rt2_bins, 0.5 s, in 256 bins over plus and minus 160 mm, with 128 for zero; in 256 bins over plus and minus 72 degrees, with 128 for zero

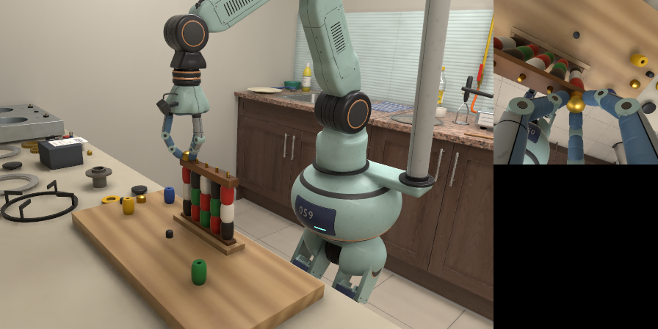R 447 -73 202, -1 0 -100, -7 -100 0, 19, tips 0 -18 146, 16 9 146, -14 8 146. Base. Camera 909 625 450, -64 -70 -31, -74 67 4

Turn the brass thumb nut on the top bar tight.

0 128 128 128 128 128 26 248 128 128 128 128 128 128 128 128 128 128 128 128
